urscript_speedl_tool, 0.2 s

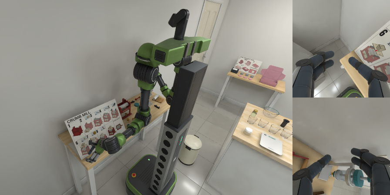R 38 730 1520, -41 52 75, 12 -79 61, 45, tips 0 -32 146, 12 30 146, -12 30 147. L -267 858 604, -63 77 -12, -19 0 98, 32, tips 0 25 145, 12 -24 146, -12 -24 147. Base. Camera 981, 6 53 84, 99 -11 0

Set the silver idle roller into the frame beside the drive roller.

speedl(in_tool([-0.088, 0.010, 0.006, 0.03, -0.42, 0.63]), a=5) # right
rq_move(164) # right
set_thumb([0.000, 0.000, 0.000]) # right
set_index([0.000, 0.000, 0.000]) # right
set_middle([0.000, 0.000, 0.000]) # right
speedl(in_tool([0.000, 0.000, 0.000, 0.00, 0.00, 0.00]), a=5) # left
rq_move(190) # left
set_thumb([0.000, 0.000, 0.000]) # left
set_index([0.000, 0.000, 0.000]) # left
set_middle([0.000, 0.000, 0.000]) # left
set_base([0.000, 0.000, 0.00])
